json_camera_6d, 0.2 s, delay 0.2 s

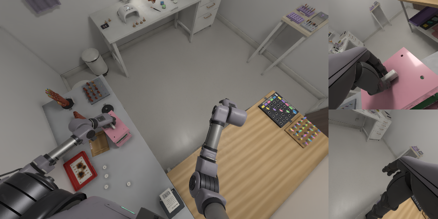R 337 7 788, 0 36 93, 38 -86 34, 96, tips 15 -12 123, 26 105 124, 5 106 125, -16 106 122, -40 102 103. L -347 101 866, -1 35 94, -74 63 -24, 9, tips 15 -33 124, 21 -57 126, 5 -57 125, -12 -43 55, -28 -40 50. Base. Camera 1052, 0 -36 -93
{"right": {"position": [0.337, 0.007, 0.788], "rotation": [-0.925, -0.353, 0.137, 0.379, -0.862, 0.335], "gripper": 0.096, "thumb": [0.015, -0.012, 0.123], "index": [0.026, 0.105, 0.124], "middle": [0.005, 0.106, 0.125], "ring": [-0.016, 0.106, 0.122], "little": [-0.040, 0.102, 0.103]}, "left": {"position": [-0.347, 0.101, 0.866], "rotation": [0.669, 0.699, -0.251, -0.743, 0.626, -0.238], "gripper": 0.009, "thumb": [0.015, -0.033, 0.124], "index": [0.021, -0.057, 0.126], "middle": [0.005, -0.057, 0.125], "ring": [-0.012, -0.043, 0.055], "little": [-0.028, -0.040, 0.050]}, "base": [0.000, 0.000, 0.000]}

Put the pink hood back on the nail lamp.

{"right": {"position": [0.337, 0.007, 0.788], "rotation": [-0.925, -0.353, 0.137, 0.379, -0.863, 0.335], "gripper": 0.096, "thumb": [0.015, -0.012, 0.123], "index": [0.026, 0.105, 0.124], "middle": [0.005, 0.106, 0.125], "ring": [-0.016, 0.106, 0.122], "little": [-0.040, 0.102, 0.103]}, "left": {"position": [-0.364, 0.121, 0.880], "rotation": [0.670, 0.699, -0.251, -0.743, 0.626, -0.238], "gripper": 0.000, "thumb": [0.017, -0.048, 0.120], "index": [0.020, -0.050, 0.123], "middle": [0.005, -0.049, 0.122], "ring": [-0.012, -0.044, 0.055], "little": [-0.027, -0.039, 0.051]}, "base": [0.000, 0.000, 0.000]}
